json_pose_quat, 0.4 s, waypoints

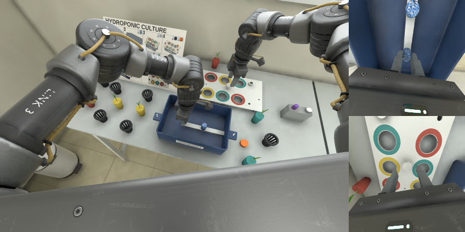R 620 -363 937, 0 0 -100, -100 10 0, 48. L 440 -96 913, 0 0 -100, -87 50 0, 22. Base. Camera 115 -8 1535, 49 -6 -87, -12 -99 0
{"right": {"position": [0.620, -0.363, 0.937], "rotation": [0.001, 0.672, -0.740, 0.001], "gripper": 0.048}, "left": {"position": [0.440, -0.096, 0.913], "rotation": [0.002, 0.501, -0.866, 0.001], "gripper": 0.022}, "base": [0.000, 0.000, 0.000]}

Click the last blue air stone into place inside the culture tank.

{"left": {"position": [0.440, -0.097, 0.904], "rotation": [0.004, 0.501, -0.865, 0.000], "gripper": 0.000}, "base": [0.000, 0.000, 0.001]}
